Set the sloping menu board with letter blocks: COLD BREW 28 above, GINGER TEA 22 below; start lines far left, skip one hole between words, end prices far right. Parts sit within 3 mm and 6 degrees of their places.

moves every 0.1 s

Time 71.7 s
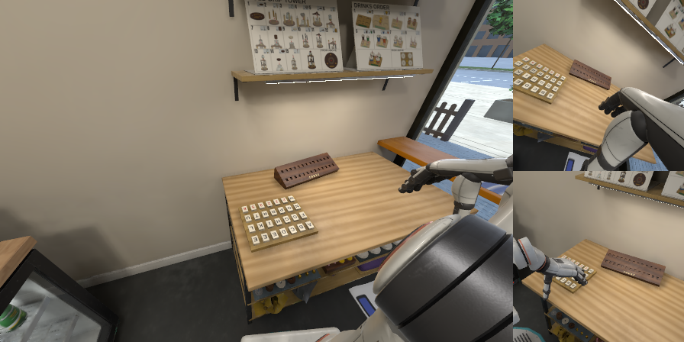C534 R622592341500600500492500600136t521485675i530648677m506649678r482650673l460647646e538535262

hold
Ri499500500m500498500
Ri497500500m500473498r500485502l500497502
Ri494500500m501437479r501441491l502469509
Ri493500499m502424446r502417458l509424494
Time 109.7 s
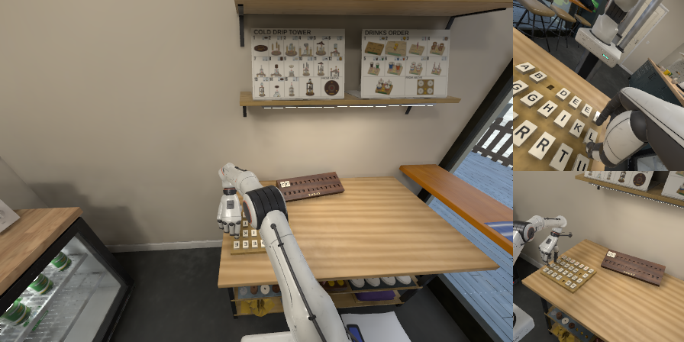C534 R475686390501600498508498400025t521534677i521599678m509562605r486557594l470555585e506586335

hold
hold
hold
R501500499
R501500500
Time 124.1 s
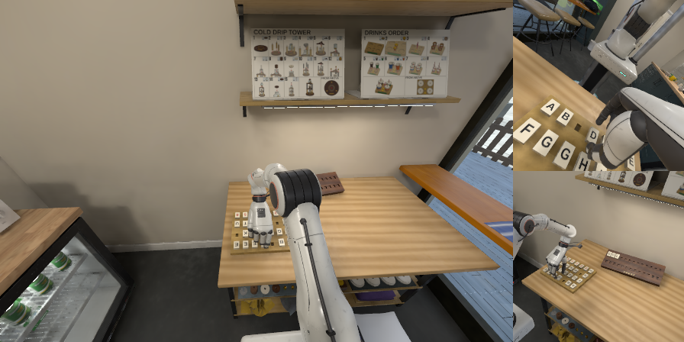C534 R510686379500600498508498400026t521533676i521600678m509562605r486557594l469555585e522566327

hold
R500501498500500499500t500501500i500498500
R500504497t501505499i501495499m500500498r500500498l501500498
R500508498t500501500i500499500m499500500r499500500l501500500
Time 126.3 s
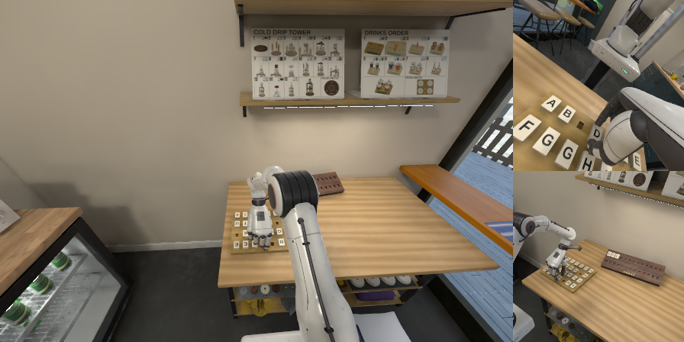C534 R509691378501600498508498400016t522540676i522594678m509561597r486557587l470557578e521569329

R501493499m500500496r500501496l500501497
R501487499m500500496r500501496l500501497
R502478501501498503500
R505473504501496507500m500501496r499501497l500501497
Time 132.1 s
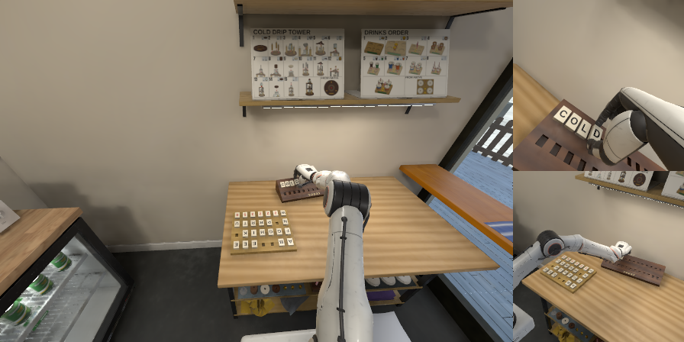C534 R564677478489591541477458588018t523540676i521594678m509564589r486561580l469559573e559581336

R499506502
R499504502501501499500
hold
R500500499500500500500
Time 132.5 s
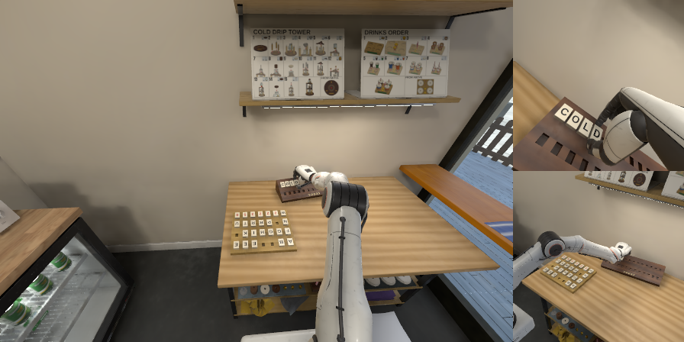C534 R564678479490590542478457588018t523540676i521594678m509564589r486561580l469559573e559583337

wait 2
Rt500509498i501490498
Rt500503499i500497499
Rt500499500i500501500
Rt500499500i500501500
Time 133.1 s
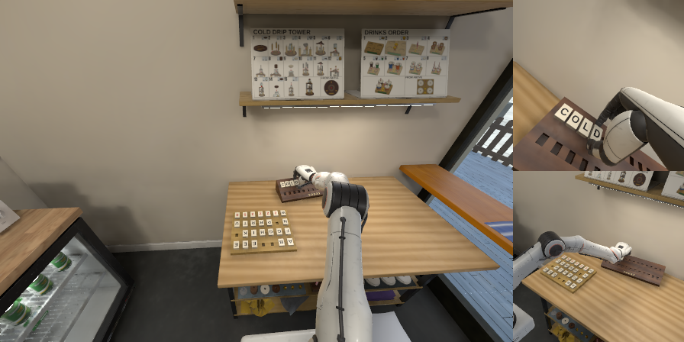C534 R564678479490590541478457588019t523539676i521595678m509564589r486561580l469559573e559583337

Rt500498500i500501500
Rt500498500i500502500
Rt500497500
Rt500499500
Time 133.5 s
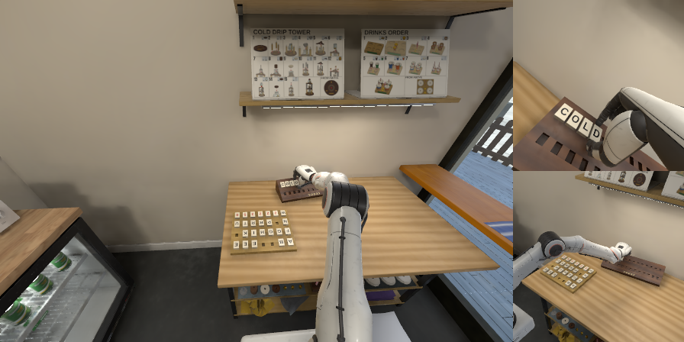C534 R564678479490590541478457588023t522536676i521598678m509564589r486561580l469559573e559583337

R499498499t499499500m500498507r500497504l500499502
R500494497t499499500m500497510r500498504l501497508
R500488494m500498511r500497509l500498505
R501479490500500502500m500498506l500499503
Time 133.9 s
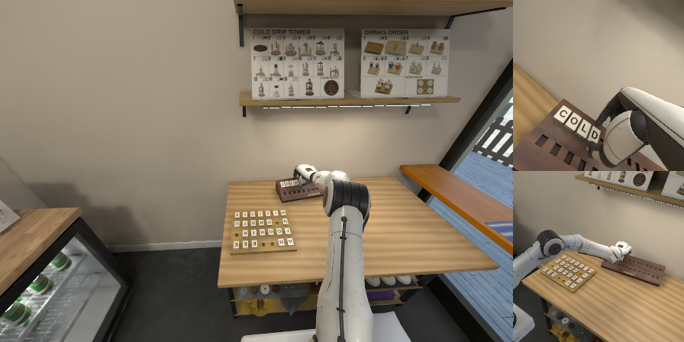C534 R564675477489590542478457588023t522535676i521598678m510561600r486558587l469556579e559581336

R501475487498500505500m499500503r500500505l500500502
R500480482493500514500m499500503r500500503
R497489478488500523500r500500503l501500502
R496496474483501528500m500501503r500500503l501500502
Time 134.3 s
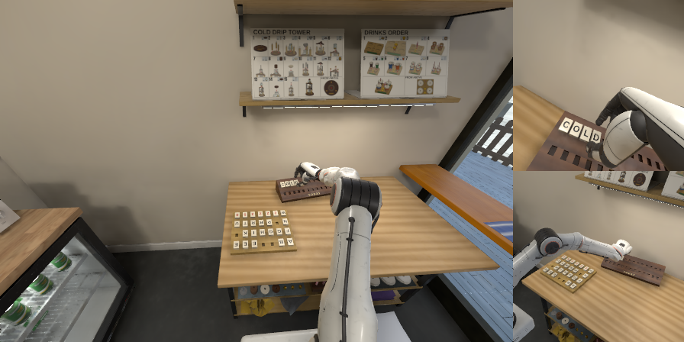C534 R562668469468589531488464593023t522535676i521599678m509560603r486557592l469556581e561576332

R495499472480502529500r500500502l501500502
R494502471476503529500m500501502l500500503
R493503471473504527500
R493504471470505525500m500501501l500499502
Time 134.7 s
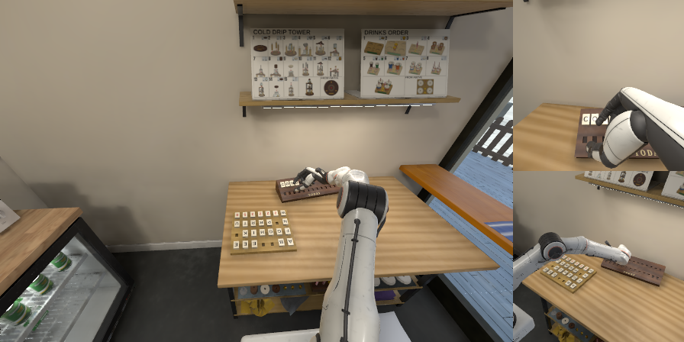C534 R558668457437577507502493600023t522535676i521599678m509561605r486557594l469556584e566580332

R492504471468507522500
R491505470465508520500
R491506469464510517500l501500500
R491506468463512512500
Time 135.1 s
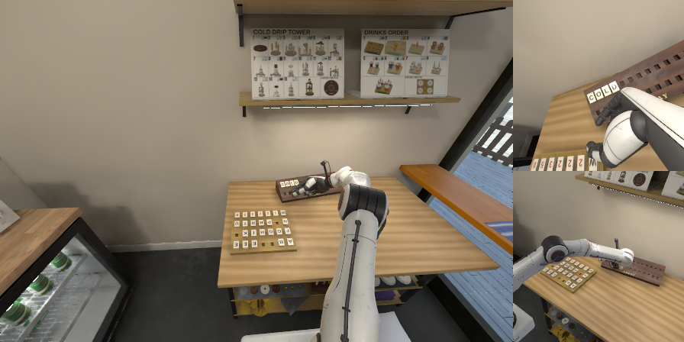C534 R553669441414549483512550586024t522535676i521599678m509562605r486557594l470555585e569583333

R490505468462512509500
R489505468462514506500
R490506468461515502500
R489504468463516498500
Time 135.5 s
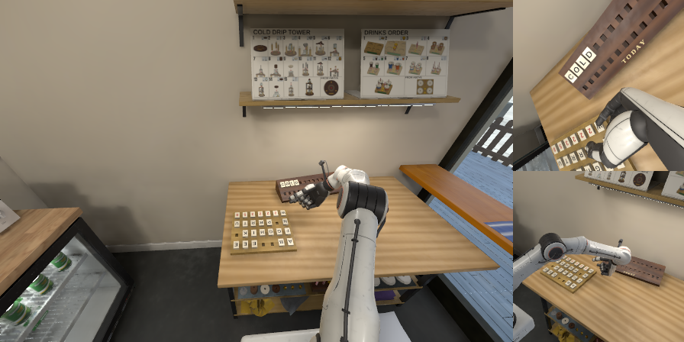C534 R548671427407532483523588541024t522535676i521599678m509562605r486557594l470555585e567580332

R488504467463517495500
R489502468465518492500
R489502469467518490500
R488502469469519487500
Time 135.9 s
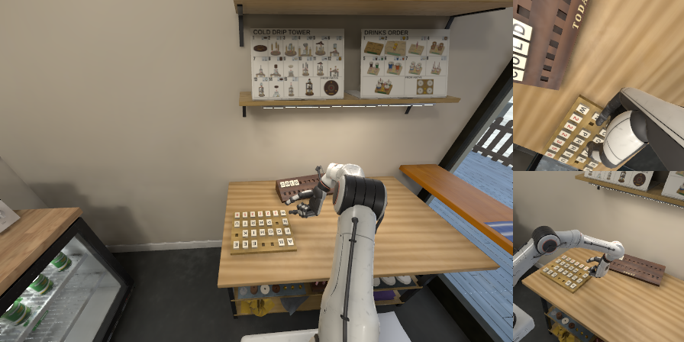C534 R544672415407538495538591484024t522535676i521599678m509562605r486557594l470555585e561573330

R488502470470519484500
R487501470471520482500
R487501471474520481500
R487501472477520479500
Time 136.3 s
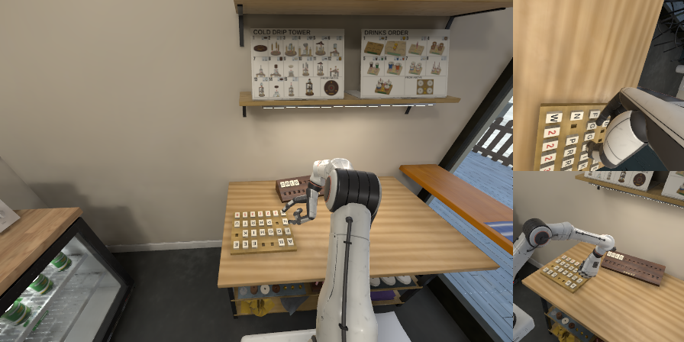C534 R540674403421562504546563438024t522535676i521599678m509562605r486557594l470555585e553565326

R486501473478520477500
R486501474480520476500
R486502475482521475500
R485503475484521474500
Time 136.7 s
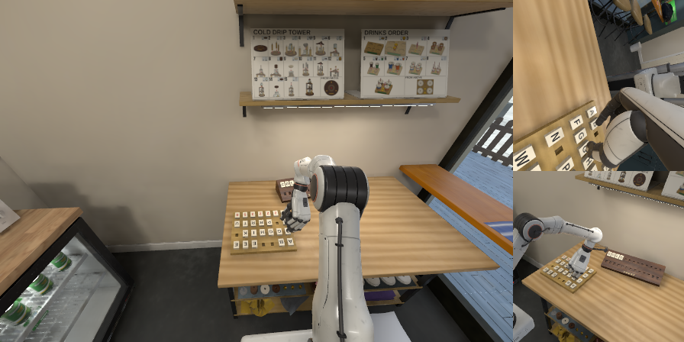C534 R536676392452587505537526411024t522535676i521599678m509562605r486557594l470555585e544561324

R484505475486521472500
R486506477489519473500
R487508479491518475500
R489511483494514479500
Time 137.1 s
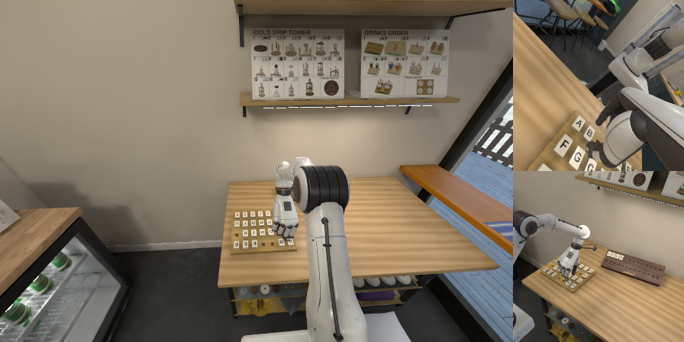C534 R532680382490600500515502401024t522535676i521599678m509562605r486557594l470555585e535561325

R492514488496510485500
R497513493498506492500
R500512497
R501507499
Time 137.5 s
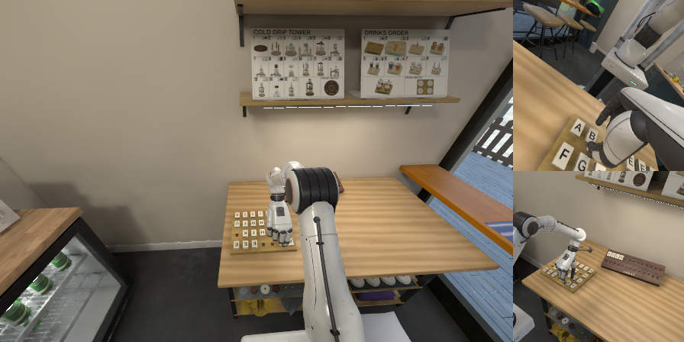C534 R531685380502600498507498400024t522535676i521599678m509562605r486557594l470555585e531565327

hold
R500500499
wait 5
R501499499
hold
hold
hold
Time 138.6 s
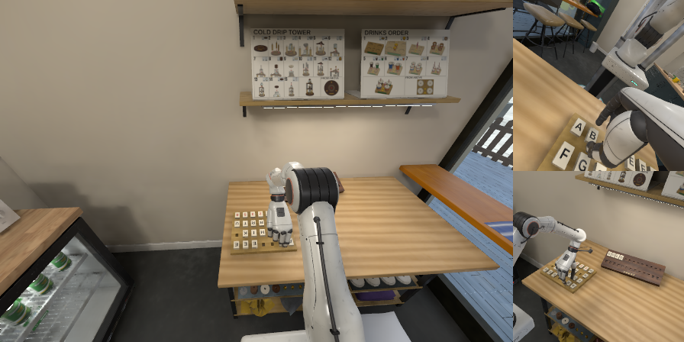C534 R531686380501600498508498400024t522535676i521599678m509562605r486557594l470555585e531565328

R501501499
R501504498500500501500
R501508498
R500511499
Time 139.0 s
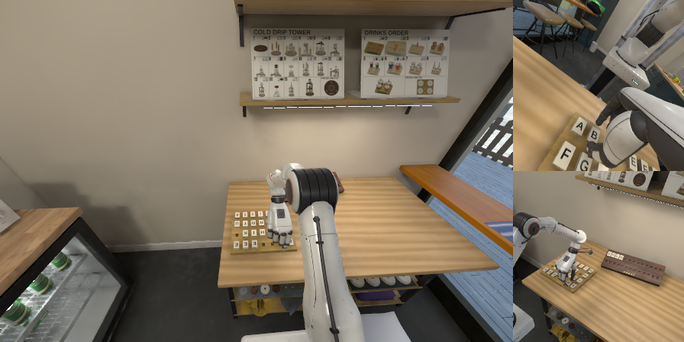C534 R531688379500600498508498400024t522535676i521599678m509562605r486557594l470555585e531566328

R500510500
R501507500
R501503499
Rt500498501
Rt500498501
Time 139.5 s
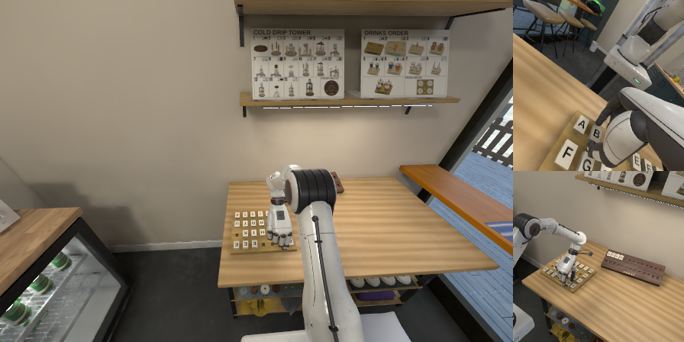C534 R531691380500600498508498400022t521537676i521599678m509562605r486557594l470555585e531567330

Rt500497501
Rt500501501i500496500
Rt500507500i501490499
Rt500502500i501496499
Rt501507498i501492498m500500498r500500498l500500498
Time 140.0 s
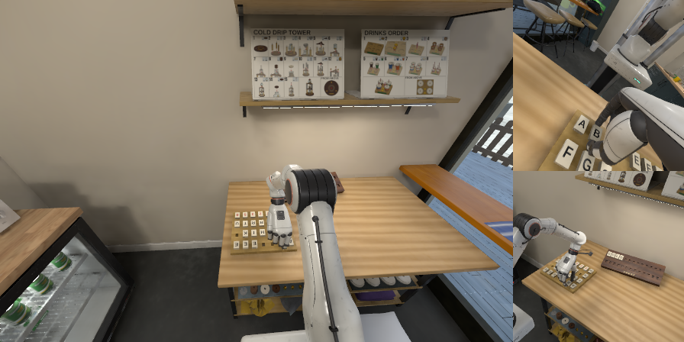C534 R531691380500600499508499400019t521538677i522595678m509562605r486557594l470555585e531567329

Rt501512497i501488497m500499495r500500496l501500496
Rt501513497i501487497m500500495r500500496
Rm500500495r500500496l501501496
R500500499m500500495r500500496l501501496
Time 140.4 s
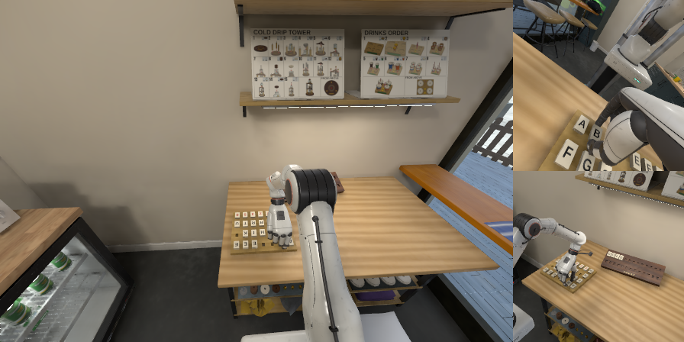C534 R531691380500600499508499400017t521540676i521594678m509562600r486557589l470556580e531567329

R500498499m500500496r500500496
R501493499m500500496r500501496l500501497
R501487499500499500500m500500496r499501496l500501497
R502479500500498502500
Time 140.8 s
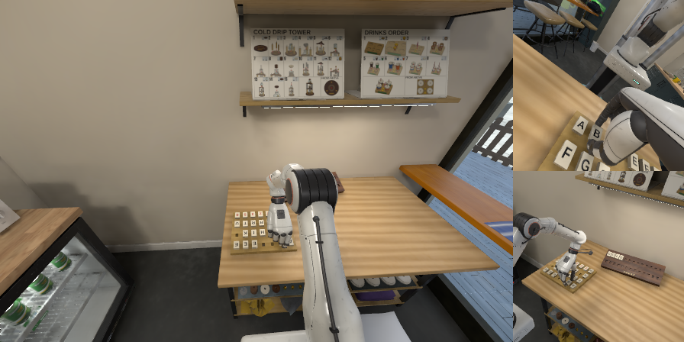C534 R531689380500600498508498400017t521540676i521594678m509562594r486558584l470557576e531566328

R503473503501497505500m500501496r499501497l500501497
R509477510503491513500
R515485516505485520500
R519491521508482525500m500501499r500502498l500501499
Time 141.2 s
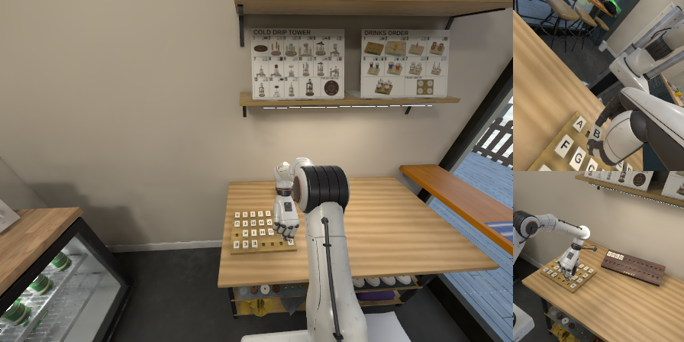C534 R534679384482598501521505402017t521540676i521594678m509563590r486559581l469558573e536562325

R519493524510480526500
R519494524512479526500
R518495524514479525500
R518496525517478523500
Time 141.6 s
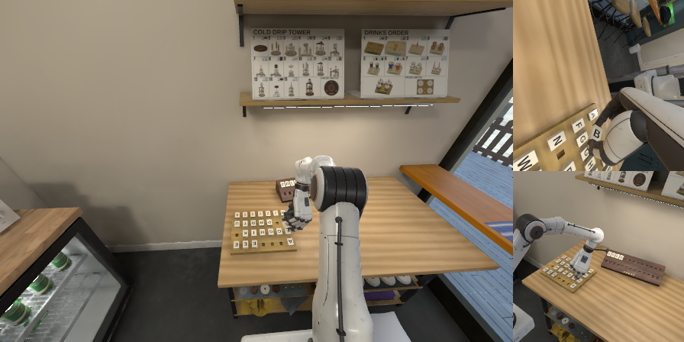C534 R539677394447585504540529413018t521540676i521594678m509564589r486560580l469559572e546563325

R518497526519478522500
R517498527521478521500
R517498527523479519500
R517497528525479517500
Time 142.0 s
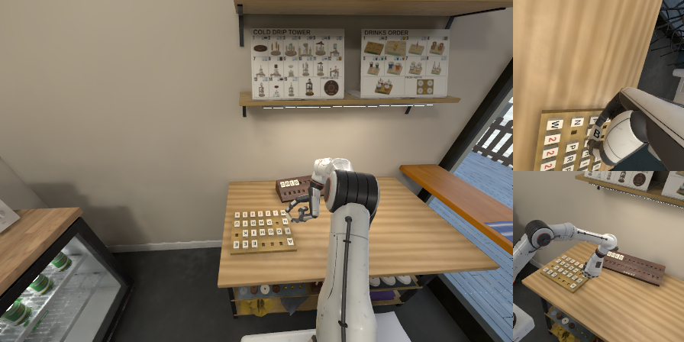C534 R545674407418558501549570448018t521540676i521594678m509564589r486560580l469559572e555568328

R516497529526478516500
R516497530528478514500
R516497531530479512500
R515496531532480509500
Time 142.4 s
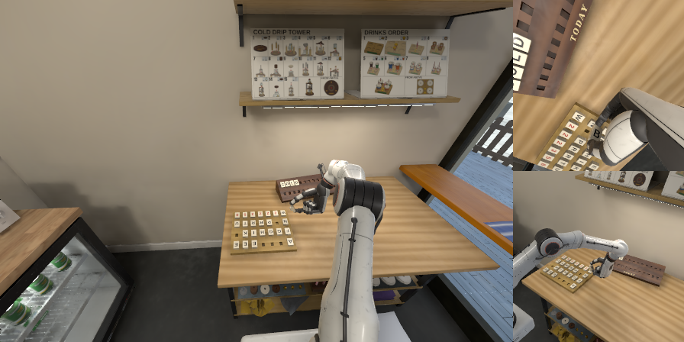C534 R552672420409540489540592497018t521540676i521594678m509564589r486560580l469559572e564577332

R515496532534481507500
R515495532534482504500t500511497i502488497r500501499
R515494532535482501500
R514493532536483498500
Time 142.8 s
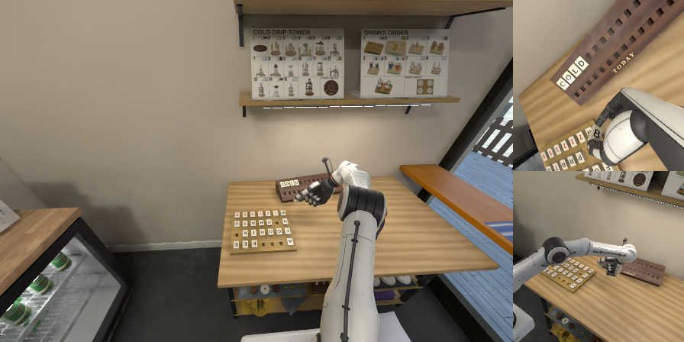C534 R558671432410539480527585546018t521540676i521594678m509564589r486561579l469559572e570586335

R514493532536485495500
R514492532536486492500
R513493532536487489500
R513493532536489485500
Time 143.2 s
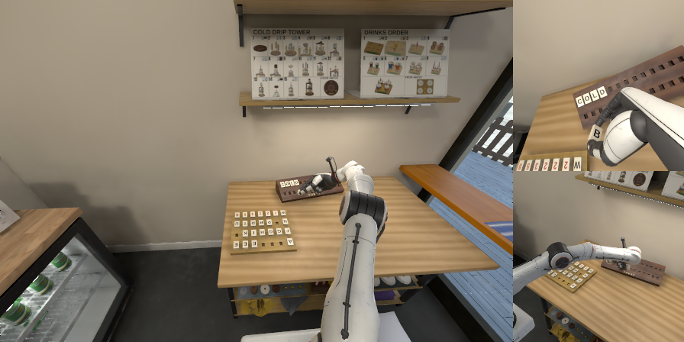C534 R566669448422560484511539591018t521539676i522594678m509564589r486561579l469559572e573591336

R513493530534491482500
R512493530533492479500
R511495529530493477500
R510497528527495475500
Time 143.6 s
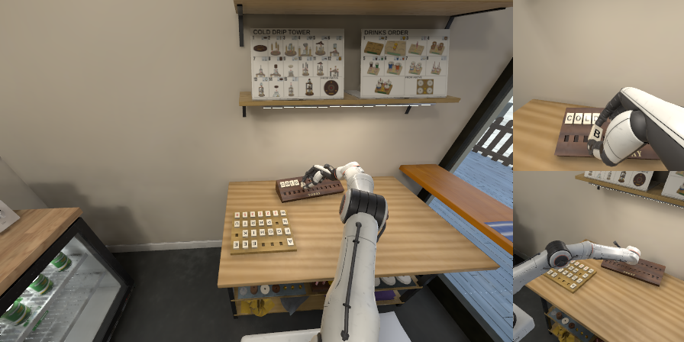C534 R573668463445583508499490599018t521539676i522594678m509564589r486561579l469559572e571588335

R509498528526496474500
R507500526522498474500
R507502523518499475500
R505507517512500480500
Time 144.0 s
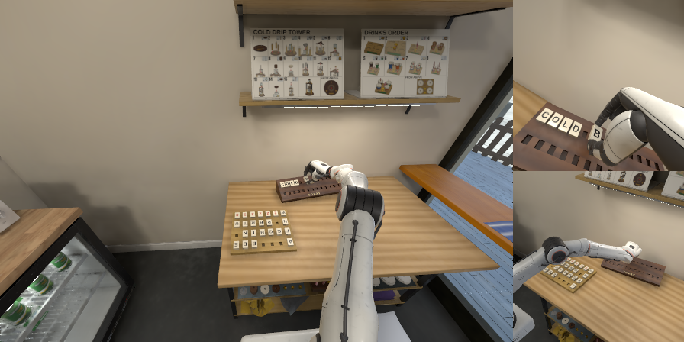C534 R579668476478591535483461591018t521539676i522594678m509564589r486561579l469559572e568585335

R502512512508501486500
R500513509505501492500
R498511505
R497505502
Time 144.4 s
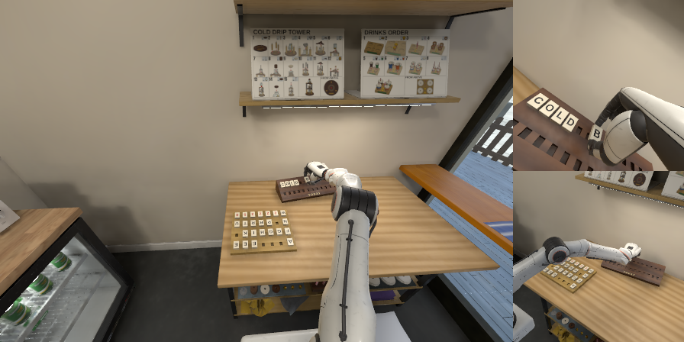C534 R581674480490590542478457588018t521539676i522594678m509564589r486561579l469559572e566588337

hold
hold
hold
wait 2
R499499499
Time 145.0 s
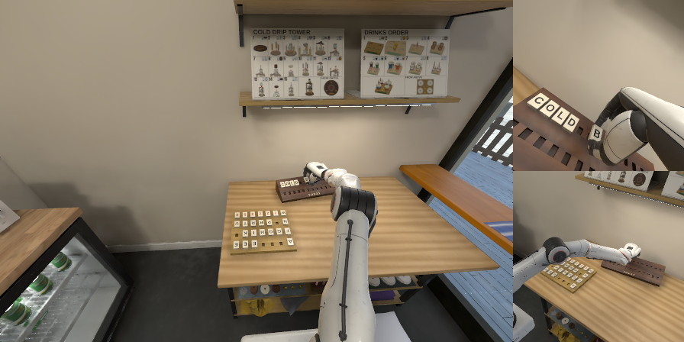C534 R581674481490590542478457588018t521539676i522594678m509564589r486561579l469559572e566588337

R498499499
hold
hold
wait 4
R499502500500500501500
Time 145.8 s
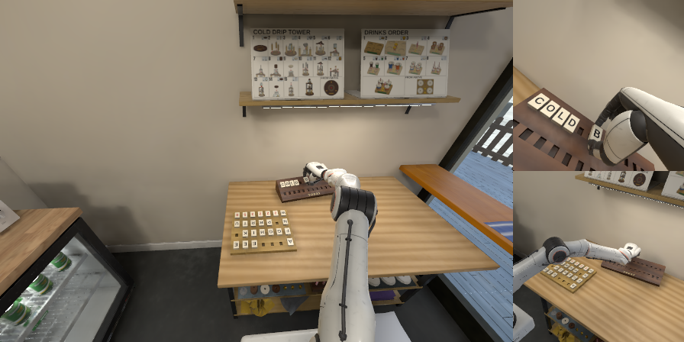C534 R580674481490590542478457588018t521539676i522594678m509564589r486561579l469559572e566588337

R499506501
R499508502
R499507502
R499505502
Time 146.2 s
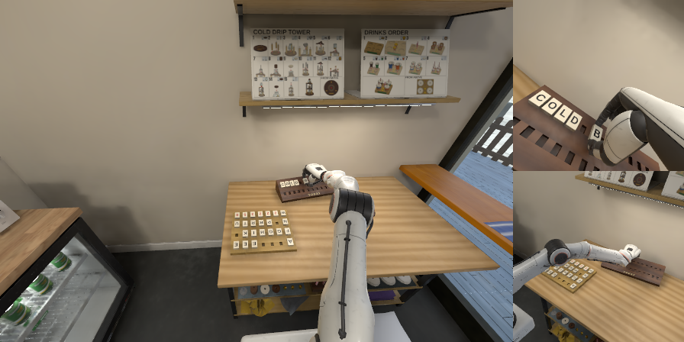C534 R580677482489590542479457588018t521540676i522594678m509564589r486561579l469559572e566591338

R499503501
hold
hold
R500499499
hold
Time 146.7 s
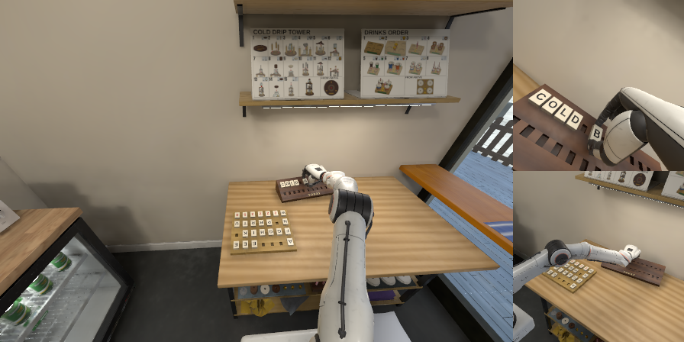C534 R580679482489590542479457588018t521540676i522594678m509564589r486561579l469559572e566592339

Rt501508498i501491498
Rt500503499i500497499
Rt500499500i500501500
Rt500499500i500501500
Rt500498500i500502500
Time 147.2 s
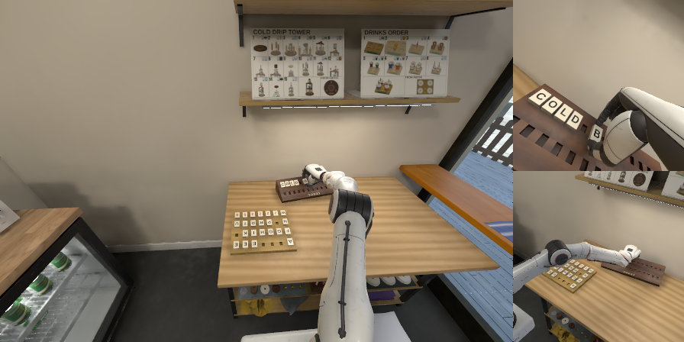C534 R580679482489590542479457588020t521538676i521595678m509564589r486561579l469559572e566592339

Rt500498500i500502500
Rt500497500i500503500
Rt500497500m500499503r500499502l500499502
Ri500502500m500499508r500498506l501498505
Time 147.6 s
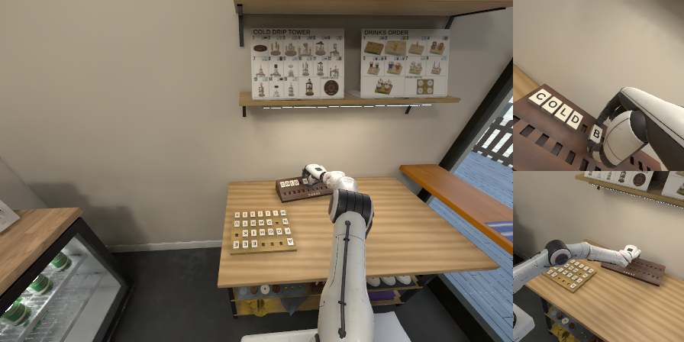C534 R580679482489590542479457588025t520535676i521598678m509563590r486560580l469559573e566592339

Rt501498500m500498510r500498505l502496506
R499498499i500501500m499499510r500498509l501498507
R500494497m499500503r500500506
R500488494m500500503r499501505l500501504
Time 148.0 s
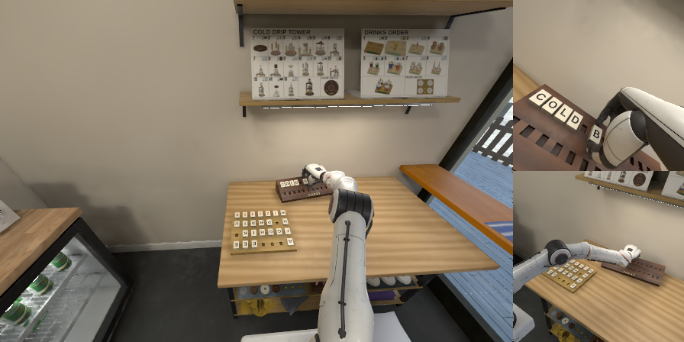C534 R580678482489590542479457588026t521533676i521600678m509561601r486558590l469556581e566591338

R499480492499500502500m500500503r500500503l501500503
R494475490497499505500
R481479488494498513500m500501503r500499502
R467486487489497521500l500500501
